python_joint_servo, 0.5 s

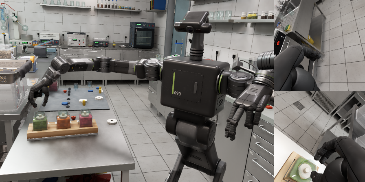R joints 73 84 -67 87 -116 65 -139, 464 -602 174, 1 0 -100, 82 -57 0, 24, tips 15 29 124, 24 68 125, 6 68 125, -10 39 63, -21 39 57. L joints 74 77 -40 119 86 -88 26, 400 335 305, 0 0 -100, -97 24 0, 96, tips 15 11 123, 23 -101 125, 6 -104 125, -10 -40 67, -22 -39 61. Torso joints 332. Base. Camera 1111 480 585, -78 -57 -26, -60 79 5
right.servo_j([1.280, 1.467, -1.177, 1.517, -2.016, 1.143, -2.419])
right.gripper.move(0.024)
right.move_thumb(0.015, 0.029, 0.124)
right.move_index(0.024, 0.068, 0.125)
right.move_middle(0.006, 0.068, 0.125)
right.move_ring(-0.010, 0.039, 0.063)
right.move_little(-0.021, 0.039, 0.057)
left.servo_j([1.291, 1.339, -0.704, 2.071, 1.498, -1.533, 0.449])
left.gripper.move(0.096)
left.move_thumb(0.015, 0.011, 0.123)
left.move_index(0.023, -0.101, 0.125)
left.move_middle(0.006, -0.104, 0.125)
left.move_ring(-0.010, -0.040, 0.067)
left.move_little(-0.022, -0.039, 0.061)
torso.move(0.332)
base.move(0.000, 0.000, 0.000)

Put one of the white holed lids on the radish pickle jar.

right.servo_j([1.357, 1.515, -1.084, 1.741, -1.896, 1.278, -2.545])
right.gripper.move(0.030)
right.move_thumb(0.015, 0.024, 0.125)
right.move_index(0.024, 0.069, 0.126)
right.move_middle(0.006, 0.070, 0.125)
right.move_ring(-0.010, 0.041, 0.065)
right.move_little(-0.021, 0.039, 0.060)
left.servo_j([1.383, 0.992, -0.862, 2.236, 1.192, -1.808, 1.067])
left.gripper.move(0.070)
left.move_thumb(0.015, -0.005, 0.125)
left.move_index(0.024, -0.091, 0.126)
left.move_middle(0.006, -0.092, 0.125)
left.move_ring(-0.010, -0.041, 0.065)
left.move_little(-0.021, -0.039, 0.059)
